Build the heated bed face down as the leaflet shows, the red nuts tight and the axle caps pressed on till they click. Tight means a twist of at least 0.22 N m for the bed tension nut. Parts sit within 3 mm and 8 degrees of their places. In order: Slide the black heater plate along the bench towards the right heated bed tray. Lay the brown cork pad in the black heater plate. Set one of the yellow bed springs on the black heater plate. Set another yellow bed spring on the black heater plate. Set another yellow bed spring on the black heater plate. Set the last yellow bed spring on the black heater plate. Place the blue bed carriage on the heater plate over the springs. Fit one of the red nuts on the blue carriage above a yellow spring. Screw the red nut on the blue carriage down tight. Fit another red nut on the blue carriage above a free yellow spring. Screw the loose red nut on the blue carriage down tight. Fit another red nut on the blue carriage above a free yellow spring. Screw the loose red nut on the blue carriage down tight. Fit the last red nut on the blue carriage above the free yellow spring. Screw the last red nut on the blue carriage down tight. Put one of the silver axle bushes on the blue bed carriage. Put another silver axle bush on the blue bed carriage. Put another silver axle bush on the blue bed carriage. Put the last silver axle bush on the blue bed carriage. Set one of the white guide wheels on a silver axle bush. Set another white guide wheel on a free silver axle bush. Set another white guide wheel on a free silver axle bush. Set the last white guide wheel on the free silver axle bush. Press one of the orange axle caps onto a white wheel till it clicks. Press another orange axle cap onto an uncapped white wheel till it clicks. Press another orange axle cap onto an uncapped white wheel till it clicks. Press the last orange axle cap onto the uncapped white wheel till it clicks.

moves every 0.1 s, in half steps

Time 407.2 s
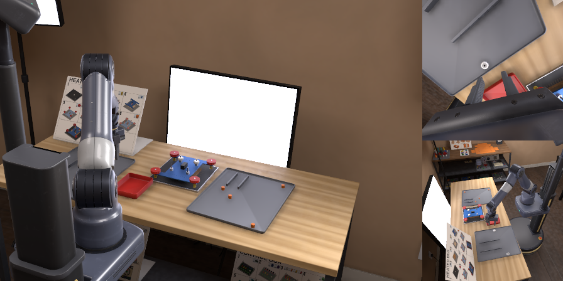C525 R411727681500600500566500575041e418614616

R457542487500480502500
R480550491500490502500
R494540494
R500524498
R502508500500500500500
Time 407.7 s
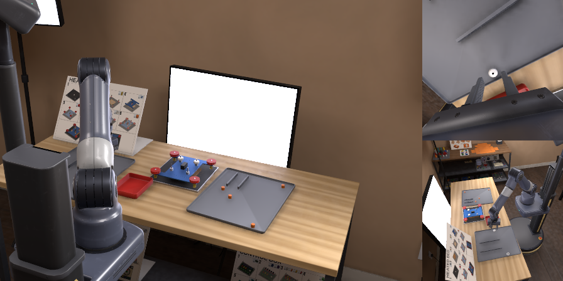C525 R406737680500600500560500580041e415618620

hold
hold
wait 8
R502518498
R502536496
R502538496
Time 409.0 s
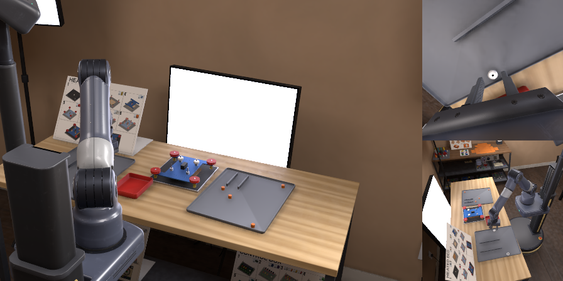C525 R406741680500600500560500580041e414621623

R502526498
R502514500
hold
hold
R500498498500500500460
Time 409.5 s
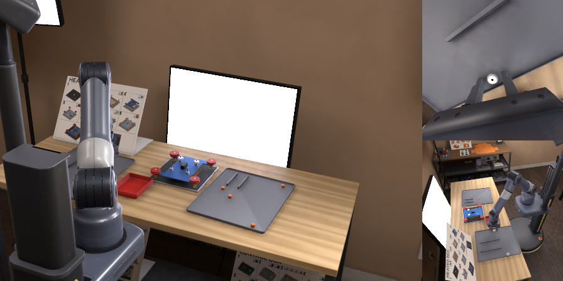C525 R407745680500600500560500580041e414623625

hold
hold
hold
hold
hold
R502496496
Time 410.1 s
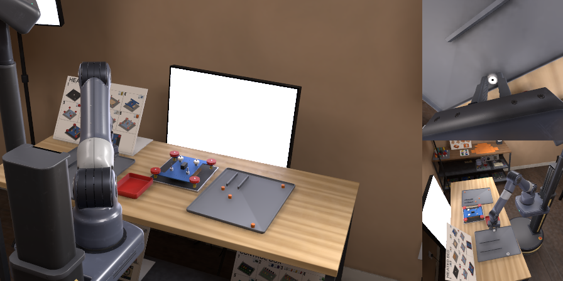C525 R406745680500600500560500580023e414623625

R502478496
R502454498
R508428500500504500500
R520412501500508500500
R552426507500516500500
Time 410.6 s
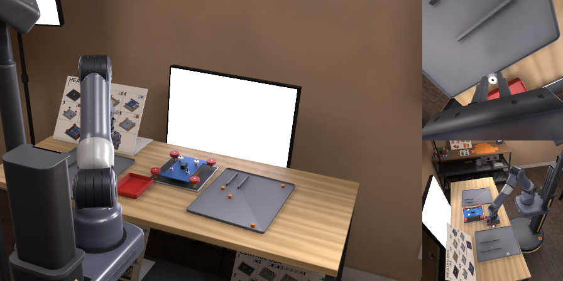C525 R410729681500600500564500577023e416616618

R582454511500526500500
R599478514500534500500
R603492514500536500500
R605498514500534500500
R605500514500534498500
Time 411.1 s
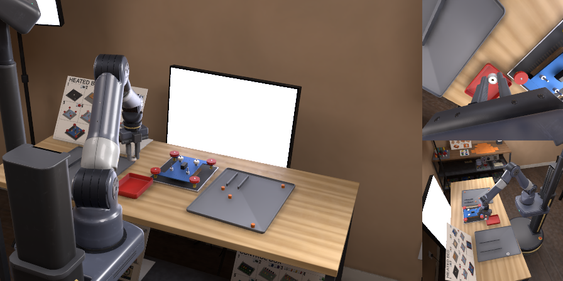C525 R437724684499600500584501554023e429615617

R603498514500536498500
R603498514500536500500
R601500514500534500500
R599500514500534498500
R586502511502528498500
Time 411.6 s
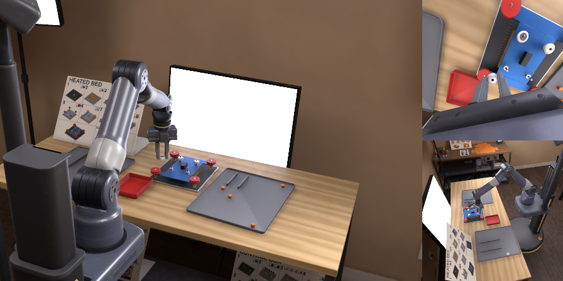C525 R464725689500600500597500524023e442620620

R566506508502522498500
R538514502500514500500
R514516499
R502512498
hold
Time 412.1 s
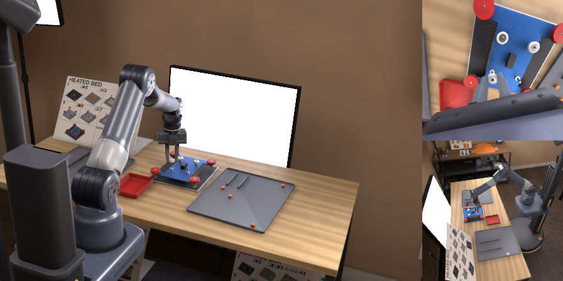C525 R471728689500600500599500515023e447624622

hold
hold
hold
hold
hold
R498498498
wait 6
R500500498
R500504498
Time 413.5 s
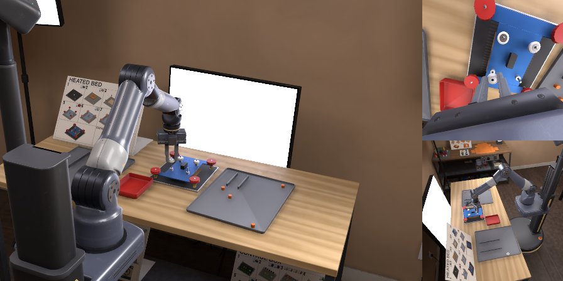C525 R471728689500600500599500516023e447624623

R500508498
R500510498
R500510498
R500510498
R500510498
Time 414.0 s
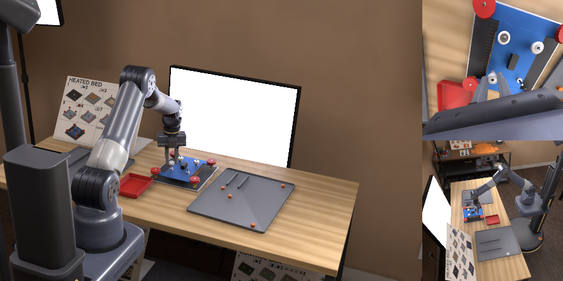C525 R471731689500600500599500516023e447625624

R500510498
R500510498
R500510498
R500508498
R500508498
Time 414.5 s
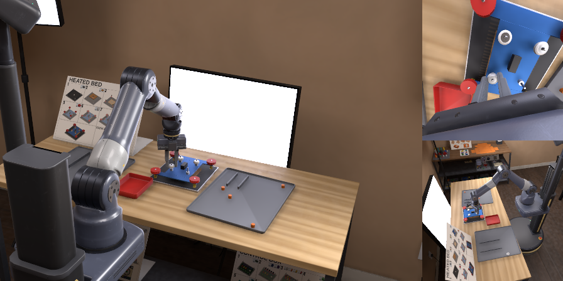C525 R471734689500600500599500516023e448626625

R500508498
hold
hold
R500500498500500500514
R500500498500500500511
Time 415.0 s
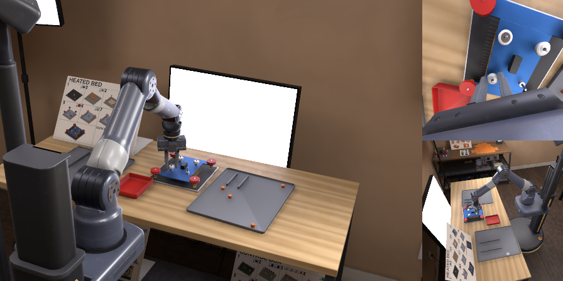C525 R471735689500600500599500516031e448627625

hold
hold
R500496498
R498478498
R492458498500498500506
R464450498500492500500
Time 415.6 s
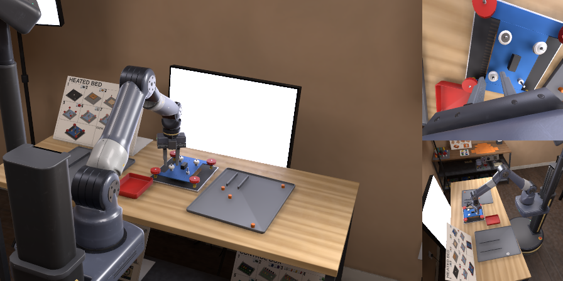C525 R471733689500600500599500516035e447625624

R432456498500486500500
R408472499500480500500
R396488498500478500500
R392498498500478500500
R392498498500476500500
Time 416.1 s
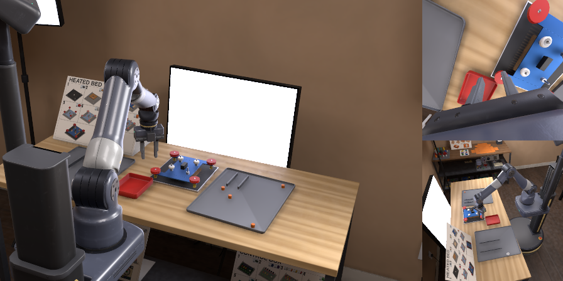C525 R449725690500600500595500531040e434619621

R392498498500476500500
R392498498500476502500
R394500498500478502500
R396500498502478500500
R394498498502476500500
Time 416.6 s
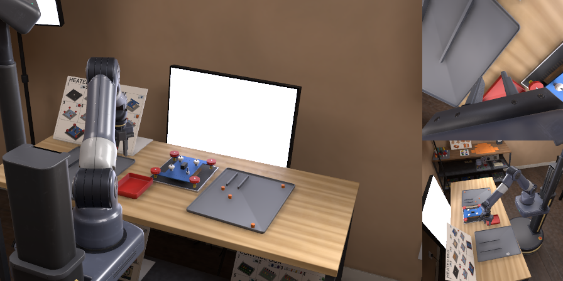C525 R416725690501600500585499553040e420618621

R394498496500476502500
R394498496500478502500
R394498498500478502500
R394498498500476500500
R394498498500476500500
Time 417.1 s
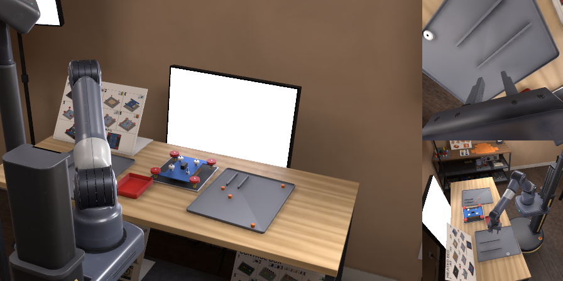C525 R387725690500600500571500571040e406621621

R394498498500478502500
R394498498500478502500
R394500498500476500500
R396500498502476500500
R398506498502478502500
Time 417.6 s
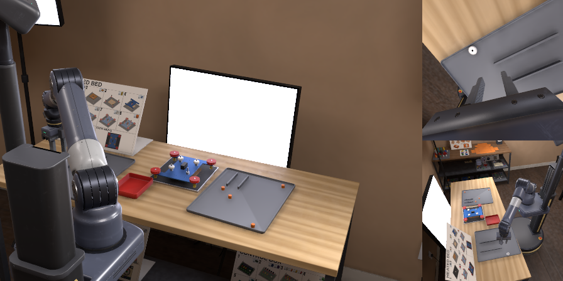C525 R357725690501600500553500585040e391629622

R408514499500480502500
R432534498500486502500
R462550498500492502500
R486546497
R498530500
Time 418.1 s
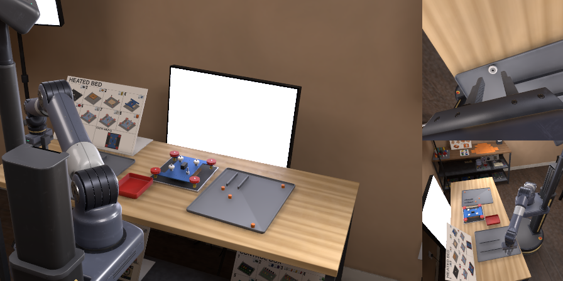C525 R342735690500600500543500590040e382640625

R502514498
hold
hold
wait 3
R502498500
hold
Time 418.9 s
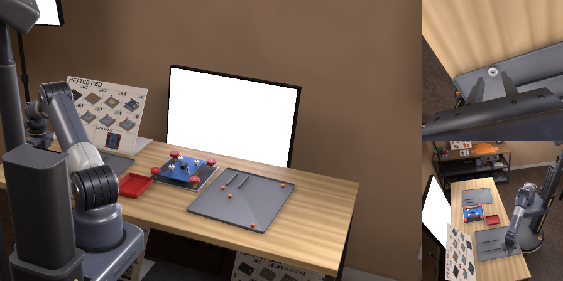C525 R342737690499600500543500590040e381641625

hold
R502498498
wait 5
R502518498
R502536500
R502536500
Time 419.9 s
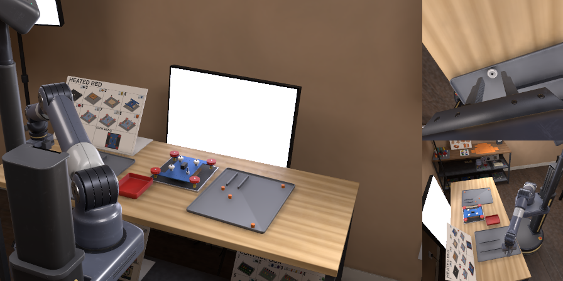C525 R342741690500600500543500590040e381643626

R500524498
R500514498
hold
R502500498
R502498498500500498460
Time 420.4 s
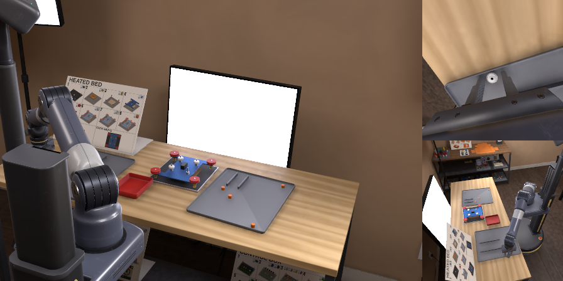C525 R342745691500600500543500590040e380645627

hold
hold
hold
hold
hold
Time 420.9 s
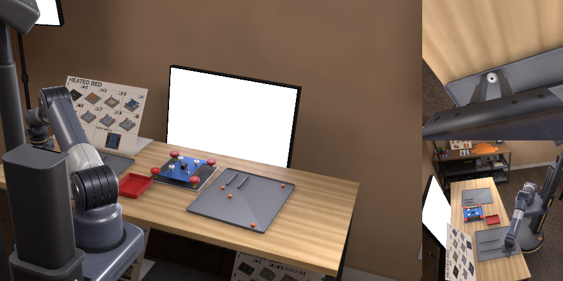C525 R342745691500600500543500590023e380646627

hold
hold
R500494498
R500478498
R502454498
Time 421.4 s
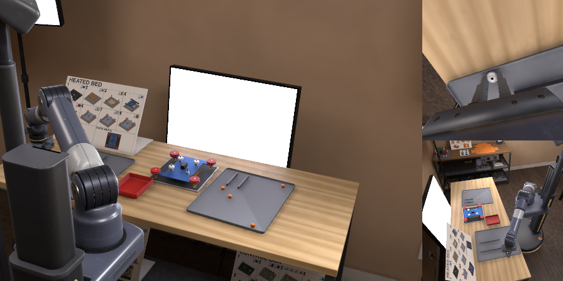C525 R342742691500600500543500590022e380645627

R510428499502502502500
R522414497500506500500
R550426495500516500500
R581452493500524500500
R599476494500530500500
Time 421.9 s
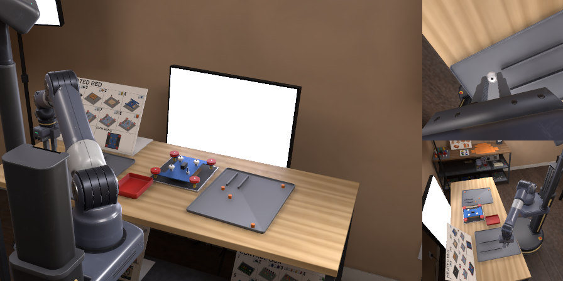C525 R355725690500600501555500583022e389630622

R605492494498532500500
R607498492498532500500
R605498492500532498500
R605498492500534498500
R605498492500534500500
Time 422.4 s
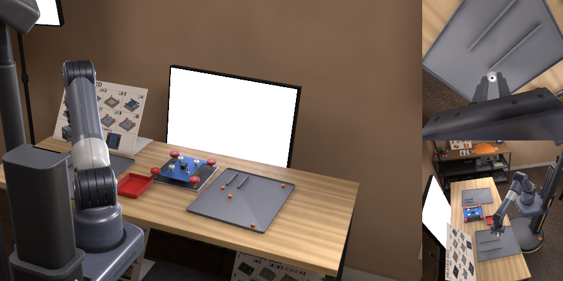C525 R384725688500600500579500562022e403621620

R605498494500532500500
R605498494500532498500
R607498492500532498500
R605498492500532500500
R607498492500534500500
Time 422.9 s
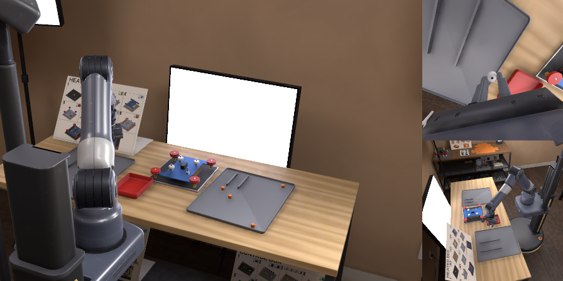C525 R412724686500600500594500535022e417616618

R607500492500532498500
R607498492500532498500
R605498492500532500500
R605498492500532500500
R605498492500534498500
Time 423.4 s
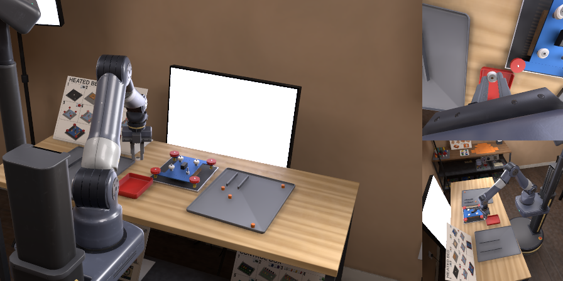C525 R438725685500600500600500508022e431615617

R607498494500534498500
R607498494500532500500
R607498492500532500500
R603500492500532498500
R605500492500532498500
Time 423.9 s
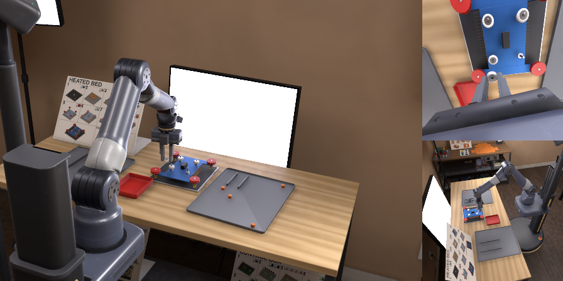C525 R467725683500600500597500477022e444618617

R601498494500532500500
R587502493500528500500
R566508494502520498500
R538514496502512498500
R512516497
